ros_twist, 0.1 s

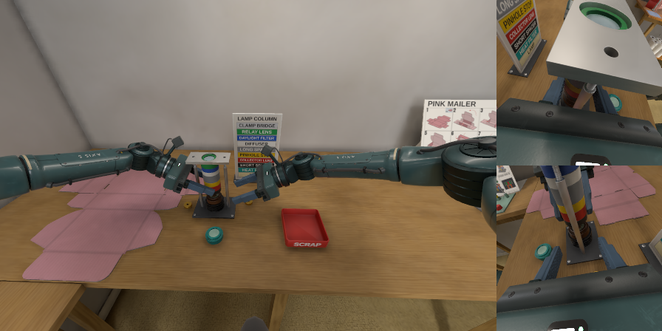R 534 46 74, 0 89 -45, 100 1 0, 65. L 535 123 96, 1 -89 -46, -100 -1 0, 47. Base. Camera 118 3 449, 83 2 -56, 3 -100 0

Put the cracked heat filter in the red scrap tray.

right_twist: {linear: {x: 0.000, y: 0.000, z: 0.000}, angular: {x: 0.00, y: 0.00, z: 0.00}}
right_gripper: {position: 0.065}
left_twist: {linear: {x: -0.005, y: 0.000, z: 0.010}, angular: {x: 0.00, y: 0.00, z: 0.00}}
left_gripper: {position: 0.036}
cmd_vel: {linear: {x: 0.000, y: 0.000}, angular: {z: 0.00}}
